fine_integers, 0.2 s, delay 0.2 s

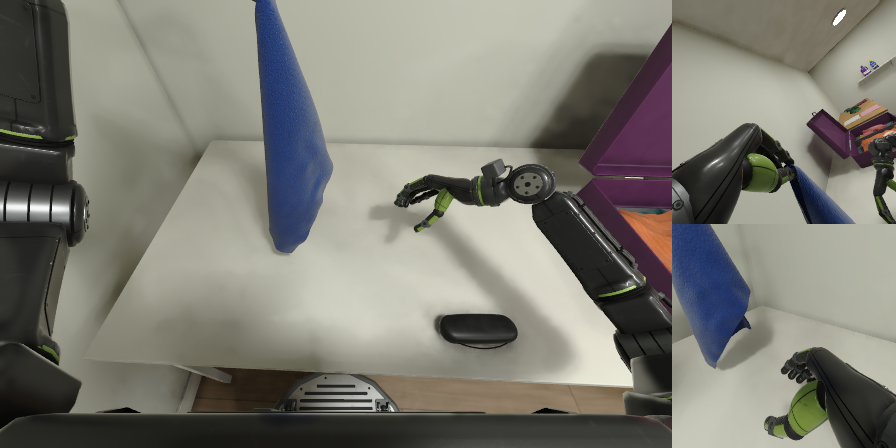R 468 -166 150, -23 61 -75, 93 37 1, 64, tips 15 7 124, 21 86 125, 4 86 125, -13 87 122, -28 89 109. L 518 95 522, 22 -72 -66, -21 63 -75, 0, tips 16 -39 125, 22 -55 127, 3 -46 125, -12 -47 122, -28 -49 109. Base. Head 0 52. Camera 98 0 585, 62 0 -79, 0 -100 0
46771,-16599,14961,-14021,-20736,-5417,6390,1494,734,12445,2081,8638,12520,389,8611,12510,-1273,8652,12180,-2755,8893,10930,51774,9499,52163,-4314,27282,-12399,0,1622,-3940,12539,2164,-5470,12666,335,-4553,12480,-1236,-4719,12188,-2772,-4890,10924,0,0,0,12,9060

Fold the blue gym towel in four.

47381,-12923,15271,-12702,-20134,-5709,6434,1506,685,12432,2077,8657,12519,394,8681,12508,-1270,8671,12181,-2742,8900,10957,48896,8095,57071,-3711,27460,-12716,0,2042,-8097,10201,1880,-2944,11431,549,-3568,11878,-1235,-4795,12187,-2761,-4888,10924,-3,3,0,-11,9072
